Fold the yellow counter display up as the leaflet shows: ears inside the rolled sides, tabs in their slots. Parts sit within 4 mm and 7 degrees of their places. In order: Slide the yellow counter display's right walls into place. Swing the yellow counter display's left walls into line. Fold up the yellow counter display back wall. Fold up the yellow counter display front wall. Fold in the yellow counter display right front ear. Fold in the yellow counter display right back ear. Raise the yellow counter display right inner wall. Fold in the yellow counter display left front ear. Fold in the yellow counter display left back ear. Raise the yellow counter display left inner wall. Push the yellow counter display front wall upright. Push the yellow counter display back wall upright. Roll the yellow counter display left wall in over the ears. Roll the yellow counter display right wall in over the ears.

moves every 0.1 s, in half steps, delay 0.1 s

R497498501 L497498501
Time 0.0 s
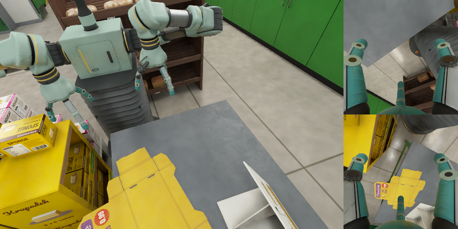C547 R405601353500600500598500519142t500418647i571541647m429541647e336556360 L476599386500600500402500480142t500582647i571459647m429459647e529562426

R497494501 L496492503
R496482503e503486499 L496482503e499484497
R498464504e503468499 L498464504e499466497
R498444504e503450499 L499444502e499448497
R498430504e502436501 L498430504e497436496
R496426503e504432502 L496426503e497434496
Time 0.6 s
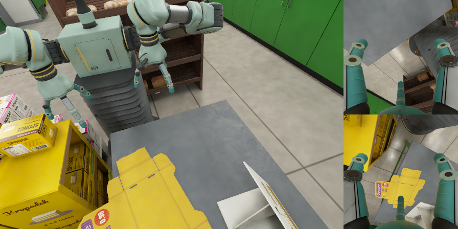C547 R405597353500600500598500519142t500418647i571541647m429541647e336552360 L476595386500600501402500480142t500582647i571459647m429459647e529558426

R497428501e502434501 L496428503e497434496
R497432501e502438501 L497432501e497436496
R499438502e503442499 L497438501e497440496
R499440502e503444499 L497440501e497442496
R498448504e501450498 L497446501e500448496
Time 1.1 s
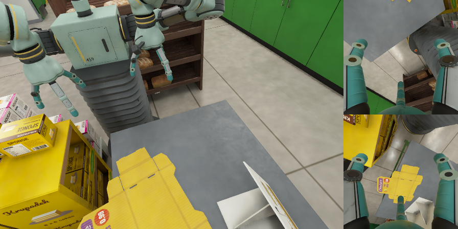C547 R405583353500600500598500519142t500418647i571541647m429541647e336539361 L476582386500600500402500480142t500582647i571459647m429459647e529545426

R496460503e500460496 L496460503e500458496
R496478503
hold
hold
L499496502
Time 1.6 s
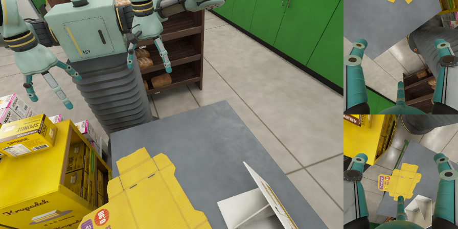C547 R405577353500600500598500519142t500418647i571541647m429541647e336532360 L476575386500600500402500480142t500582647i571459647m429459647e529538426

hold
hold
hold
B499502500
B497509502
B495520505
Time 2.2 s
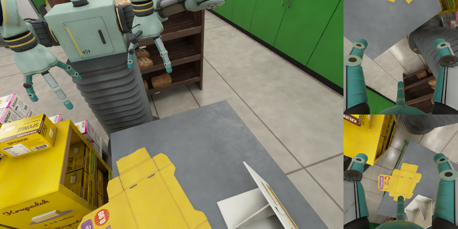C547 R405577353500600500598500519142t500418647i571541647m429541647e336532360 L477575386500600501402500480142t500582647i571459647m429459647e530538426

B491532507
B488542509
B485550511
B484556513
B482561513
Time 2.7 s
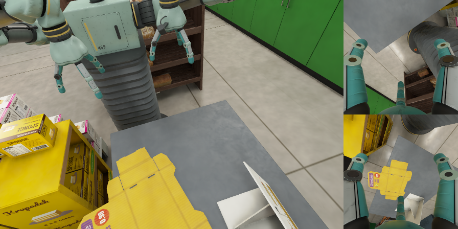C547 R427577364500600500597500522142t500418647i571541647m429541647e356531367 L498575399500600500403500477142t500582647i571459647m429459647e547538439

B482562514
B482562514
B483559513
B484554512
B487547511
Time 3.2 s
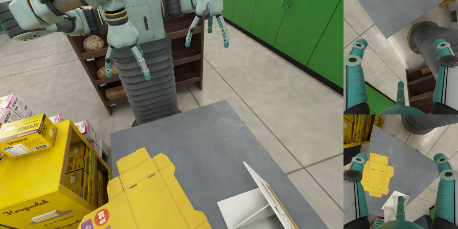C547 R462577381500600500596500527142t500418647i571541647m429541647e389532381 L531575419499600500404499472142t500582647i571459647m429459647e577538461

B489538509
B492528506
B495516503
hold
hold
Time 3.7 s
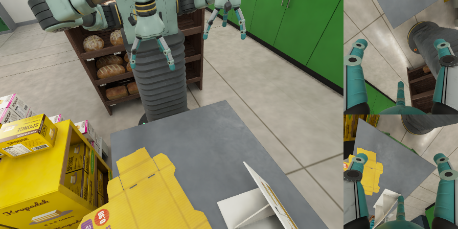C547 R478577390499600500596501529142t500418647i571541647m429541647e407532389 L546575430499600500405499470142t500582647i571459647m429459647e593537474

hold
hold
hold
hold
hold
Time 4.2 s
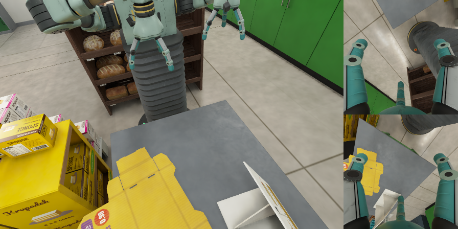C547 R477577390500600500596500529142t500418647i571541647m429541647e408532389 L545575429500600500405500470142t500582647i571459647m429459647e594538475

hold
hold
hold
hold
hold
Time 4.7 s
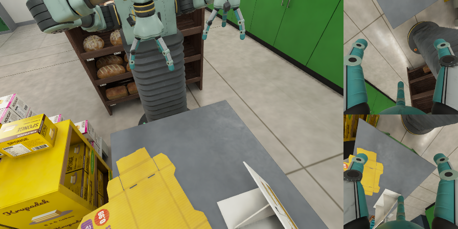C547 R477577389500600500596500529142t500418647i571541647m429541647e408532389 L545575429500600500405500470142t500582647i571459647m429459647e594538475

E499501
E486511
E462530
E438548
E431554
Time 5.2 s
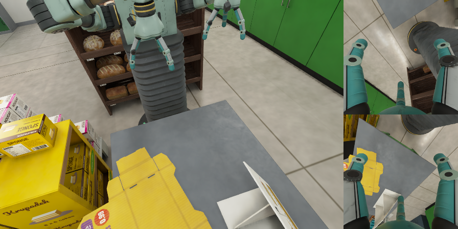C547 R477577390500600500596500529142t500418647i571541647m429541647e408532389 L545575430500600500405500470142t500582647i571459647m429459647e594538475

E447542
hold
hold
hold
hold
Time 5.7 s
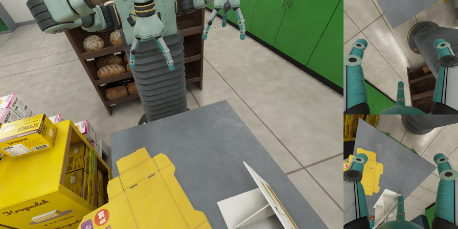C547 R477577390500600500596500529142t500418647i571541647m429541647e408532389 L545575430500600500405500470142t500582647i571459647m429459647e594538475

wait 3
Lt500488505i494503503m506503503
Lt500456511i480510508m519511508
Lt500425505i459520510m539523510
Lt500407484i451524507m547528507
Lt500429476i463518502m535521503
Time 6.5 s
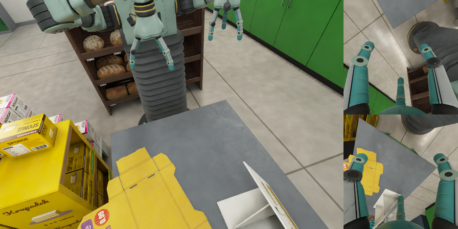C547 R477577390500600500596500529142t500418647i571541647m429541647e408532389 L545575430500600500405500470096t500542658i554467654m445468654e594538475

Li480510499m519511500
Li490505498m511507498
Li493504497m508505497
Lt500508505i492507488m509505487
Lt500522512i494507471m505502470
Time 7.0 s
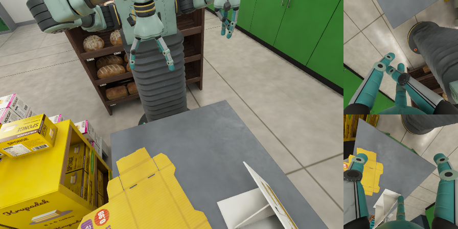C547 R477577390500600500596500529142t500418647i571541647m429541647e408532389 L545575430500600500405500470030t500471634i516486655m483491656e594538475

Lt500524511i503502462m498498461
Lt500520507i508498468m493495468
Lt500518508m496495478
Lt500509504i502498489m498497492
Lt500504501i502498495m498499497
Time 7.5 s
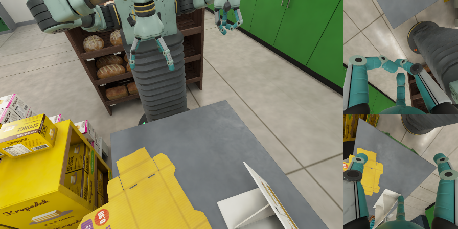C547 R477577390500600500596500529142t500418647i571541647m429541647e408532389 L545575430500600500405500470009t500496645i514492613m485492613e594538475

Lt500502501m499499498
Rt500512505i495497503m505497503
Rt500544510i483492507m516491507
Rt500574505i463482510m535479510
Rt500592484i452477507m545473507
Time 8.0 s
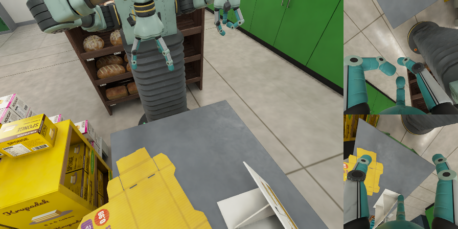C547 R477577390500600500596500529131t500433652i566538649m434538649e408532389 L545575429500600500405500470009t500500647i516490608m484490609e594538475

Rt500571476i457479502m541475502
Rt500540480
Ri492496499m507496500
Ri497498498m503498498
Rt500491506i496495489m506497489
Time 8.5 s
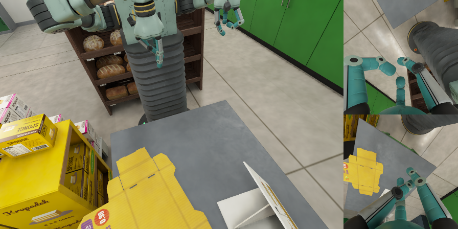C547 R477577390500600500596500529031t500529634i515514656m481510656e408532389 L545575430500600500405500470009t500500647i516490608m484490609e594538475

Rt500480511i495493471m508497470
Rt500477511i502497461m500501460
Rt500483507i507501467m494504467
Rt500482508i504504477m496505478
Ri502502492m498503493
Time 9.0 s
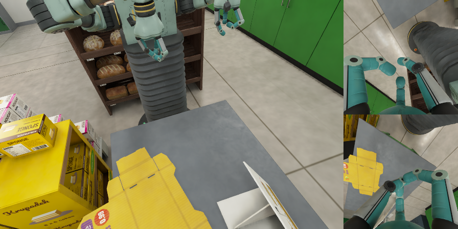C547 R477577390500600500596500529012t500511643i514507620m486507619e408532389 L545575430500600500405500470009t500500647i516490608m484490609e594538475

Rt500494501i502502497m498501496
R496498501t500497500i501501498 L496498501
R488508490496492499500 L490506486496496501500
R476522476492480498500m500500499 L481516467491490501500
R464538462489468496500 L466534439486480504500
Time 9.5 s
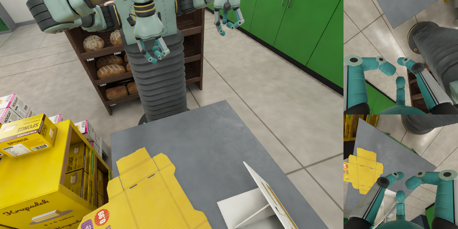C547 R477577389500600500595500530009t500500646i516510609m483509609e408532389 L545575429499600500405500470009t500500647i516490608m484490609e594538475

R453548448485458495500 L453548414480472504500
R449554442482454497500 L444560395477468507500
R445556439482452499500 L439564387474464509500
R445558439481450500500 L439566385474464511500
R445560441479450500500 L439566385471464512500
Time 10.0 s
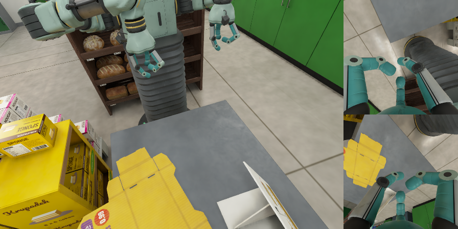C547 R469586379503599491585502553009t500500646i516510609m483509609e398537388 L537584413497599488411492455010t500500647i516490608m484490609e590545463

R445560441479450500500 L441568386473464515500
R445560439479452502500 L441568386473466515500
R445562439478452504500 L440570388474466517500
R448564438477452506500 L441572386474466517500
R447566440477452506500 L441574386474466517500
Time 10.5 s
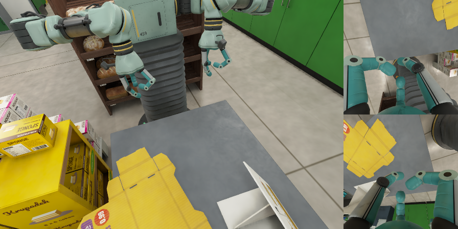C547 R459598367508597479563512577009t500500646i516510609m483509609e385544389 L526598390494595470426476438010t500500647i516490608m484490609e583558449

R446566437477452507500 L443574386473468519500e441594446
R446566437477452507500 L442574388473468519500e438598451
R444568437476454509500 L444576389475470521500
R446570437476454509500 L444578389475470521500e433584460
R444572437476454511500 L446580389476470522500e430570462
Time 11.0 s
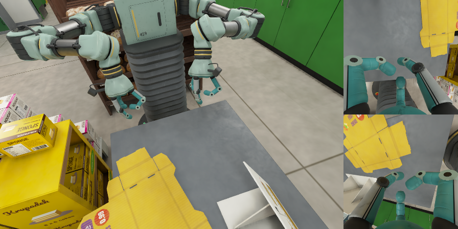C547 R449611354512594468534526590009t500500646i516510609m484509609e374552391 L514612367491588454445457429010t500500647i516490608m484490609e572575439

R445576435475454513500 L446580389476472522500e428560463
R445578435474454515500 L446582391476474522500e423554464
R443582432473456515500 L447586394478476523500e418560468
R443588432473456515500 L448588396478476523500e411556469
R441596432474458515500 L451592399480478523500e402562472
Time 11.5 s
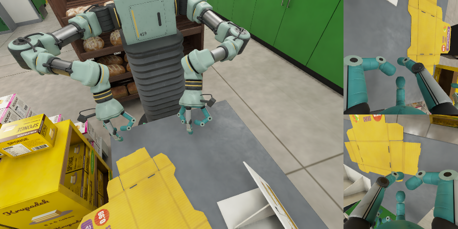C547 R439626340516589457503543590009t500500646i516510609m484509609e366561394 L504628344488579440466440428010t500500647i516490608m484490609e558587432

R441604432474460517500 L453596402481480521500
R445604439476466516500 L459594414484484518500
R453596448481474513500 L467588431487486515500e395546482
R467578465487482509500 L479572452e414528486
R480556477 L488552471e435514488
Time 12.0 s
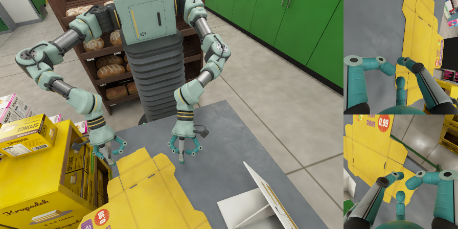C547 R428646327519583448476555580009t500500646i516510609m484509609e363572396 L494647325486570430484429431010t500500647i516490608m484490609e539599427

R488534490 L496530486495498503500
R495516496 L499514496
hold
hold
hold
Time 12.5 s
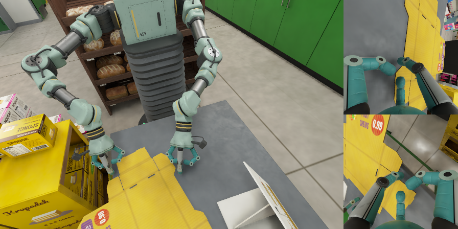C547 R425654323520582446472557577009t500500646i516510609m484509609e364577397 L492654321486568428487427433010t500500647i516490608m484490609e531601426

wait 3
R503494505 L502494507
R505492506 L501492509
hold
L502494507
hold
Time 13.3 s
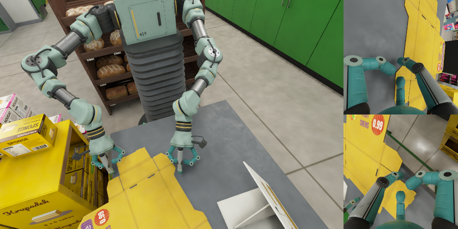C547 R425653323520582446472557577009t500500646i516510609m484509609e364577397 L493654321486568428487427433010t500500647i516490608m484490609e532601426

hold
R503502503 L499504504
R505508504 L499510504
R507514504500498500500 L497518503
R507516504 L497520503
R507518504 L497520503
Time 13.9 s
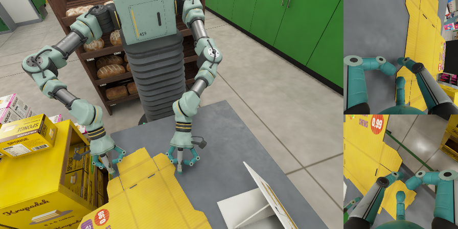C547 R426655323520582447472557577009t500500646i516510609m484509609e364577396 L492655321486568428487427433010t500500647i516490608m484490609e531602427

R507516504 L496520505
L496514505501500498500
R503508503 L498510506
hold
Rt500501500 Lt500498499
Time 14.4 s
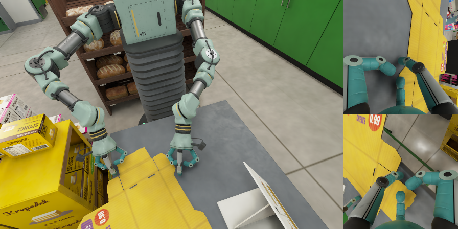C547 R427657324520582446471558576010t500499646i516510609m484509609e365579396 L492658321486568428487426434010t500502648i516490608m484490609e529603427

hold
Rt500501501
R503508503 L497508503t500497499
R514508502500498500500 L487506502502502501500
R523508501500496500500 L474502502500504500500t500497498
R523508507502494501500t500499501 L475502507502504501500t500496498
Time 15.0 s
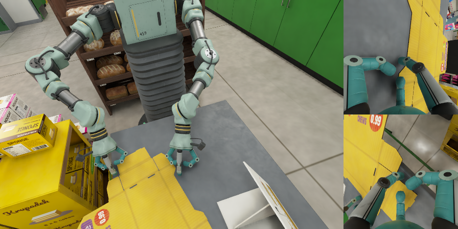C547 R427656323521581446471558576010t500501647i516510609m484509609e365579396 L491658321486568428486426434011t500502648i516490608m484490609e528603427

R516508517 L481502515
R507508531504492501500 L488502526506502500500t500496498
R503508545506490502500e491494503 L493500536509502499500
R498508560505486504500t500502499 L494500548513502498500
R494506575507484504500 L493500563518502497500t500495497
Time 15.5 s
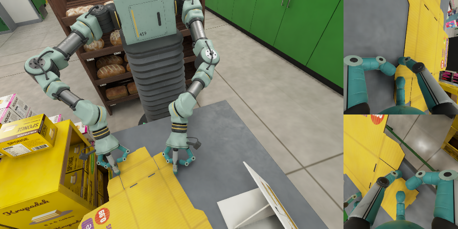C547 R429657327523582447467557575012t500495650i516510609m484509609e365579396 L488657324485569430485428432011t500502648i516490608m484490609e529603427

R491506589507480504500 L489500576522504496500t500494497
R489506597510480503500t500506497 L488500586523506494500e544478501
R486506598509478505500t500507496 L486500594520512496500e555472504
R486506598509478505500t500508496 L486502598516518495500
R486506594509478505500t500508495 L488504601514522496500
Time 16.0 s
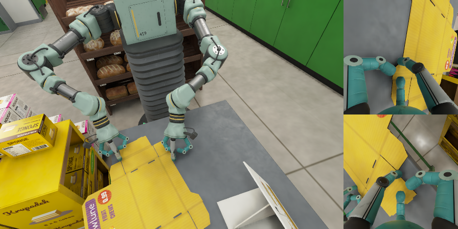C547 R428657342527584453457554572012t500496649i516510609m484509609e357577401 L486657338485577438480437425010t500500647i516490608m484490609e538600428

R484506591509480505500t500509495 L490504601511524497500
R484506585509482505500t500509495e473490521 L487504603511526497500
R482506578509484505500t500509495 L487504603511528497500
R483508570509486505500 L487504603509528497500
R482508564507488504500 L487506603509528497500
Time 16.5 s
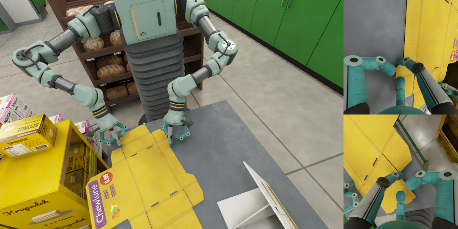C547 R425656358531586460447551568010t500500646i516510609m484509609e349575406 L483657356477581446467442426010t500500647i516490608m484490609e550598432

R484508558507492504500 L485506602509528497500
R484508552505492504500 L483506602509528497500
R486508544 L483506602509530497500
R488508534t500505498 L481506601510530495500
R492508525504498501500 L480506600508530494500
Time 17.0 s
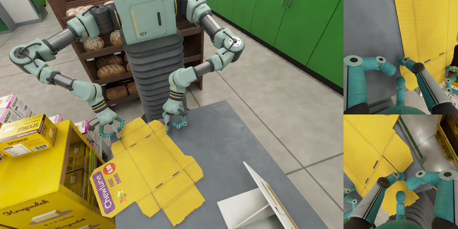C547 R422656366532587463442548566011t500502645i516510609m484509609e345574410 L480657374470584455452445431010t500500647i516490608m484490609e558597436

R498508514t500504498 L478506600508530494500e517488505
R506508500t500504498 L476506599508532494500
R518508489t500503498 L474506599508532494500t500497498
R535508473500502500500 L473508594507532496500
R552510460t500500501e555508452 L474508586507528496500t500498499
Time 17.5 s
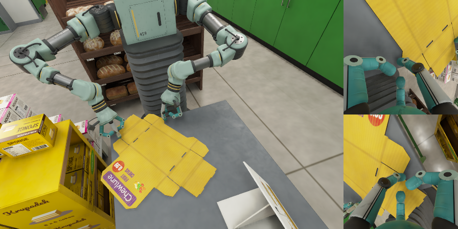C547 R423656367532588464442548566013t500506643i516510609m484509609e345574411 L475657392465586464437450440011t500498645i516490608m484490609e561595437

R568508450497502497500t500498502 L476508572505524497500t500499499
R576508444t500496504 L479506554503520497500t500501500
R583508448497500497500t500492506 L483500536502514499500t500503502
R586508451497498497500t500490508 L488498526502510499500
R590508459495498496500t500487509 L492498519
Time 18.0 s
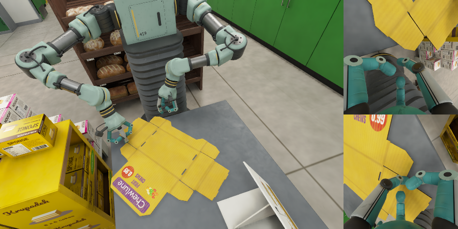C547 R435657357533587463443550565018t500513638i516510609m484509609e355575402 L470658404462588472429452449010t500499646i516490608m484490609e561595437

R590508465495498496500t500486510 L498498514501506498500
R586510472497496497500t500484511e574518462 L501498511
R575510479497496497500t500485509e566512468 L504498507
R555510490t500484509e549508477
R537510495t500484508e534508485
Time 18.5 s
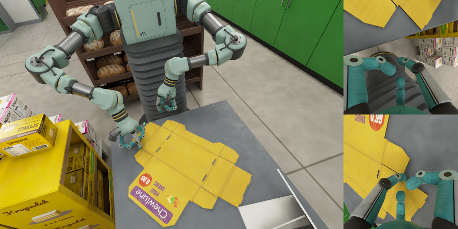C547 R451656351535585461442552563012t500505644i516510609m484509609e368577394 L470658406462588473427453451010t500500647i516490608m484490609e560595436

Rt500484507e519510493 L501498502
hold
hold
Rt500493503
Rt500498501
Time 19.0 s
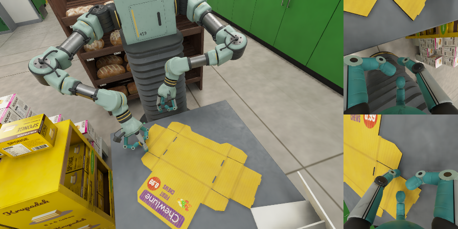C547 R454657350536585461443553562015t500491651i516510609m484509609e372578393 L470658407462588473427453451010t500500647i516490608m484490609e560595436

Rt500499501
Rt500503499
Rt500504498
Rt500503499
Rt500502499 L500500500
Rt500503499
Rt500504498
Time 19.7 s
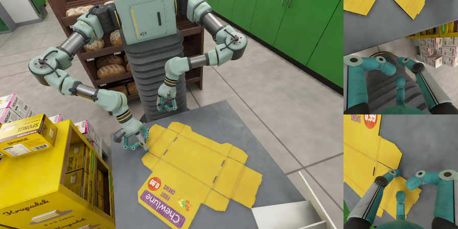C547 R454657350536584461443554562015t500491651i516510609m484509609e372578393 L470658407462588473427453451010t500500647i516490608m484490609e560595436

Rt500505498
Rt500506497
Rt500507497
Rt500509496
Rt500509495 L501486502
Rt500510495 L504464501
Rt500511494 L518436489
Rt500510495 L540414471
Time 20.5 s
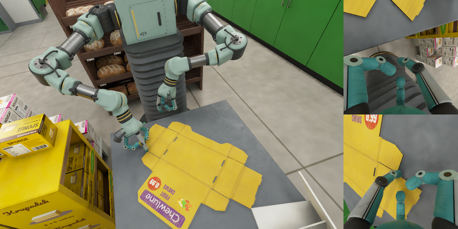C547 R455657349536584460443554562013t500495649i516510609m484509609e372578393 L470657406462588473427453450010t500500647i516490608m484490609e561594436

Rt500511495 L566412447
Rt500510495 L587424428
Rt500510495 L602446414
L610466406
L614480403500498500500
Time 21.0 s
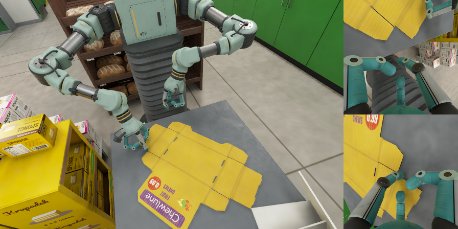C547 R455656349537584460443554562010t500500647i516510609m484509609e372578393 L482643396462589473427454450010t500500647i516490608m484490609e569581438

L616490402500494500500
Rt500507496 L616494402498488499500
L615496404497480497500
Rt500506496 L615498406497470497500
L614500408495462494500
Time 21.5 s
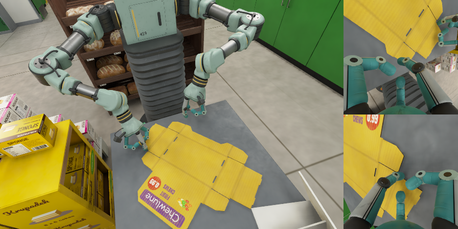C547 R455656349537584460443554562010t500501646i516510609m484509609e372578393 L504641377463589472429454447010t500500647i516490608m484490609e575577443

L611500413494454494500e499494498
Rt500505497 L602500420491450495500
L593500430490448497500
L584502438490448499500
Rt500504498 L576502444487448500500
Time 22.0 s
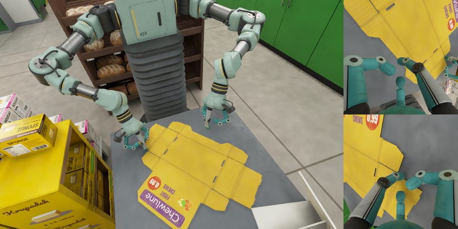C547 R455656349536584460443554562010t500501646i516510609m484509609e372578393 L526641360476588460446453430010t500500647i516490608m484490609e576576443

L570502448485448500500
L565502451483448501500
Rt500504498 L563504452482450503500
L563508452480450504500
Rt500504498 L565510451479452506500
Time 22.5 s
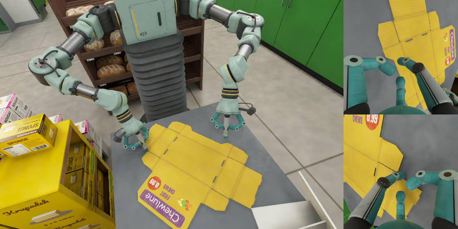C547 R455656350536584460443554562010t500501646i516510609m484509609e372578393 L540642349491584446472446421010t500500647i516490608m484490609e575579443

L565516447477452507500
Rt500503498 L566522441476454509500
L563532438476456509500
L559540437478462510500
L546544445481472507500
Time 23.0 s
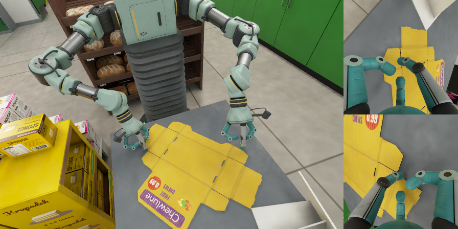C547 R455657350536584460443554562010t500501646i516510609m484509609e372578393 L553645337506575434500434425010t500500647i516490608m484490609e572587442

Rt500503499 L532540458
L518530474493492502500
hold
L503506497
hold
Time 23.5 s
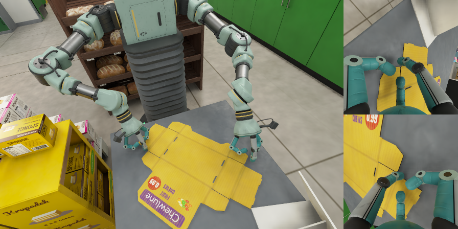C547 R455656350536584461443554562010t500501646i516510609m484509609e372578393 L560653329512570430512429431010t500500647i516490608m484490609e564594438

hold
hold
hold
Rt500502499
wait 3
L497504503
L495510503
L494516500
L492518500
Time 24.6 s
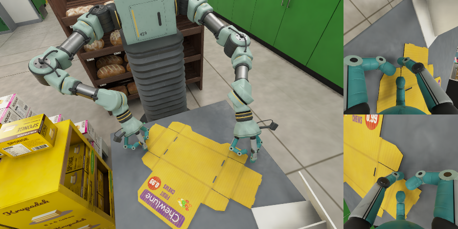C547 R455656350536584461443554562010t500500646i516510609m484509609e372578393 L560654329512570430512429431010t500500647i516490608m484490609e563595438

L492518500
L492518500498502499500
R504508499 L484512497
R509508497t500502500 L476506497500504500500
R512508495 L477504506
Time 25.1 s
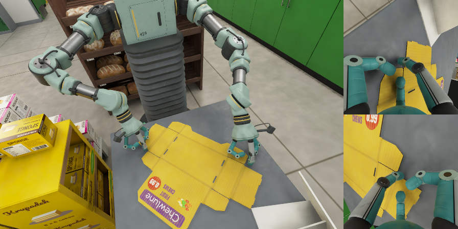C547 R455656350536584461443554562010t500501646i516510609m484509609e372578393 L559657328512569429511428431009t500500647i516490608m484490609e560597437

Rt500500501 L485502514504502501500
R506510502t500498502 L496502528508500500500
Rt500497502 L505502539512498502500t500498499
R501510504t500496502 L508500555516496503500t500497498
R500510506t500495503 L510500570518496503500t500496498
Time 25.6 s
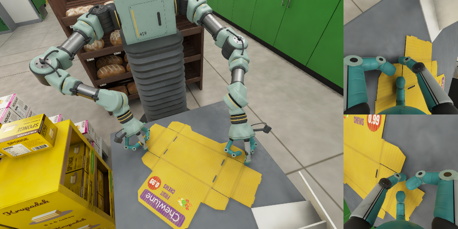C547 R456656348536585461443553562013t500506644i516510609m484509609e373578392 L556657330511571431511430429011t500503648i516490608m484490609e562597438

Rt500494503 L510500585520500504500t500495497
R500510506t500493504 L509500595518504503500e564478545
R500510506t500492504 L507502600516508503500t500494497
R498510506t500492505 L504502602514512502500
R498508506t500492505 L500502602512516502500t500495497
